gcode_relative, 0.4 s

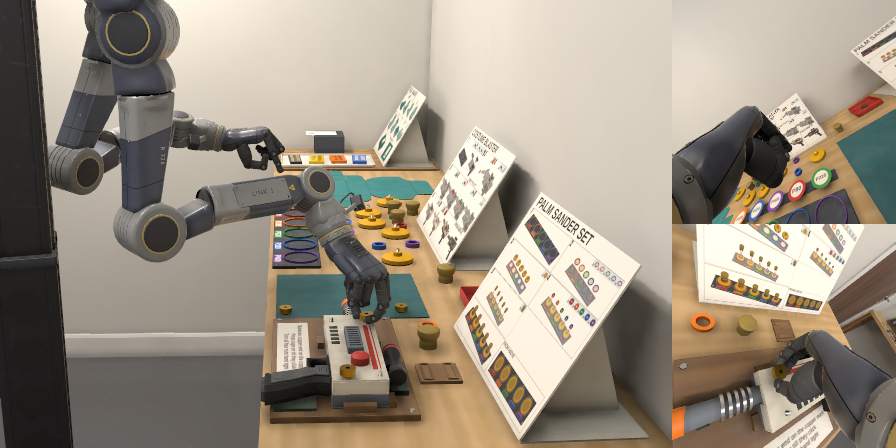R 442 -220 61, 0 0 -100, 56 -83 -1, 15, tips 13 31 124, 24 62 125, 6 60 124, -10 42 56, -22 42 51. L 409 274 220, 63 -16 -76, -74 20 -65, 0, tips 21 -44 80, 17 -48 125, 6 -44 74, -10 -40 66, -22 -39 59. Base. Camera -35 -1524 614, 30 92 -27, 95 -30 1

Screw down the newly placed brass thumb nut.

T1 G91 G1 X0.8 Y0.4 Z0.4 A0.0 B0.0 C-28.4 S17.9
T1 M100 (thumb) -6.6 -19.4 5.2
T1 M100 (index) 1.5 9.9 2.8
T1 M100 (middle) 0.0 7.1 2.2
T1 M100 (ring) 0.2 -0.9 1.2
T2 G91 G1 X0.9 Y0.5 Z-0.5
